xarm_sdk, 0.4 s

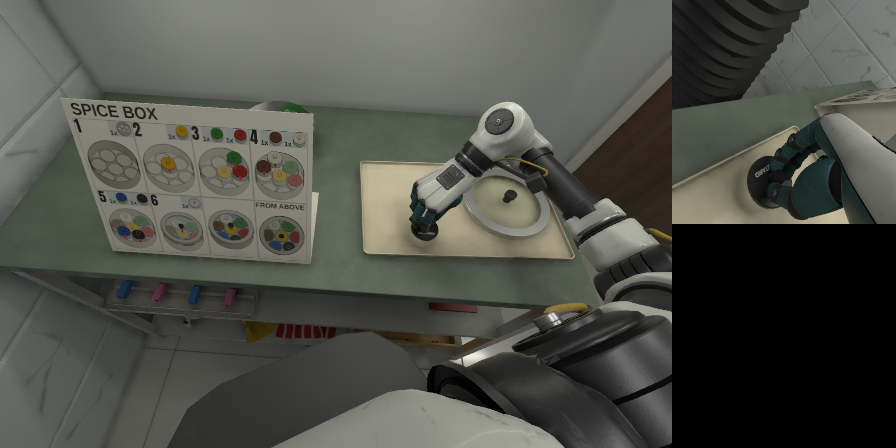R 335 -350 61, -1 7 -100, -15 99 7, 8, tips 15 33 125, 24 57 126, 7 56 125, -10 40 64, -21 39 57. Base. Camera 97 -33 591, 48 -22 -85, -37 -93 3
arm.set_servo_cartesian([335.0, -350.0, 60.6, 176.1, -0.1, -171.5])
arm.set_gripper_position(74)
arm.move_thumb(14.6, 33.3, 124.7)
arm.move_index(24.0, 57.1, 126.1)
arm.move_middle(6.6, 56.2, 124.9)
arm.move_ring(-9.8, 40.0, 63.8)
arm.move_little(-21.1, 38.8, 57.4)
base.move(0.0, 0.0, 0.0)

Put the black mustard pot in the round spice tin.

arm.set_servo_cartesian([346.9, -344.0, 117.6, 176.0, -0.1, -173.0])
arm.set_gripper_position(0)
arm.move_thumb(15.7, 42.5, 122.1)
arm.move_index(23.2, 51.4, 124.0)
arm.move_middle(6.4, 53.3, 123.3)
arm.move_ring(-9.7, 40.0, 59.3)
arm.move_little(-20.1, 39.8, 54.3)
base.move(0.0, -0.1, 0.0)
